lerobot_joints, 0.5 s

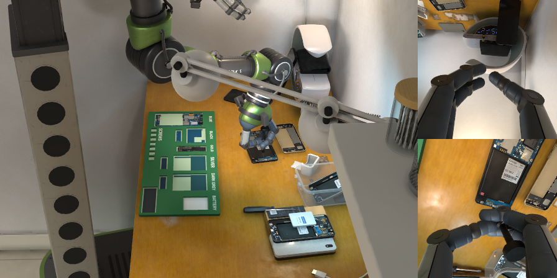R joints -17 -1 76 -3 -106 -3, 391 -136 52, 16 3 -99, 93 34 16, 0, tips 0 4 125, 12 -1 128, -12 4 128. L joints -18 -31 128 -46 -57 -60, 438 165 302, 71 -29 -64, 35 94 -4, 4, tips 0 11 146, 12 -10 147, -12 -10 147. Torso joints 792. Base. Camera -116 -1398 1054, 23 78 -58, 96 -28 0
{"right_j1.pos": -16.7, "right_j2.pos": -0.6, "right_j3.pos": 75.7, "right_j4.pos": -3.0, "right_j5.pos": -105.6, "right_j6.pos": -2.8, "right_grip.pos": 0, "right_thumb_x.pos": 0.0, "right_thumb_y.pos": 4.0, "right_thumb_z.pos": 124.7, "right_index_x.pos": 11.5, "right_index_y.pos": -1.3, "right_index_z.pos": 128.2, "right_middle_x.pos": -11.5, "right_middle_y.pos": 3.7, "right_middle_z.pos": 127.6, "left_j1.pos": -18.2, "left_j2.pos": -31.2, "left_j3.pos": 128.2, "left_j4.pos": -45.8, "left_j5.pos": -56.7, "left_j6.pos": -60.5, "left_grip.pos": 3, "left_thumb_x.pos": 0.0, "left_thumb_y.pos": 10.9, "left_thumb_z.pos": 145.7, "left_index_x.pos": 11.5, "left_index_y.pos": -10.3, "left_index_z.pos": 146.7, "left_middle_x.pos": -11.5, "left_middle_y.pos": -10.3, "left_middle_z.pos": 146.5, "t1.pos": 791.7, "forward.pos": 0.0, "left.pos": 0.0, "turn_left.pos": 0.0}

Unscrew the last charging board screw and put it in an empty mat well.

{"right_j1.pos": -12.5, "right_j2.pos": -1.6, "right_j3.pos": 76.8, "right_j4.pos": 28.1, "right_j5.pos": -88.6, "right_j6.pos": 65.7, "right_grip.pos": 0, "right_thumb_x.pos": 0.0, "right_thumb_y.pos": 18.2, "right_thumb_z.pos": 111.9, "right_index_x.pos": 11.5, "right_index_y.pos": -15.3, "right_index_z.pos": 118.6, "right_middle_x.pos": -11.5, "right_middle_y.pos": -7.1, "right_middle_z.pos": 120.6, "left_j1.pos": -18.2, "left_j2.pos": -31.2, "left_j3.pos": 128.2, "left_j4.pos": -45.8, "left_j5.pos": -56.7, "left_j6.pos": -60.5, "left_grip.pos": 4, "left_thumb_x.pos": 0.0, "left_thumb_y.pos": 11.7, "left_thumb_z.pos": 146.2, "left_index_x.pos": 11.5, "left_index_y.pos": -10.8, "left_index_z.pos": 146.6, "left_middle_x.pos": -11.5, "left_middle_y.pos": -10.4, "left_middle_z.pos": 146.5, "t1.pos": 791.7, "forward.pos": -0.1, "left.pos": 0.0, "turn_left.pos": 0.0}
